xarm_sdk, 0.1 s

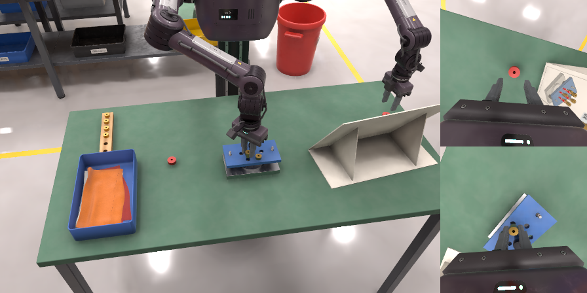R 474 22 968, 0 0 -100, -63 -78 0, 19. L 206 606 935, 0 0 -100, 96 28 0, 46. Base. Camera 1329 -88 1872, -70 1 -72, 3 100 -1
right.set_servo_cartesian([474.0, 22.0, 968.0, 179.8, 0.2, -38.9])
right.set_gripper_position(149)
left.set_servo_cartesian([205.8, 606.2, 934.7, -179.8, 0.1, 106.1])
left.set_gripper_position(352)
base.move(0.0, 0.0, 0.0)

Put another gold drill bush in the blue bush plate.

right.set_servo_cartesian([475.3, 22.2, 965.3, 179.8, 0.2, -38.9])
right.set_gripper_position(3)
base.move(-0.2, 0.1, 0.0)
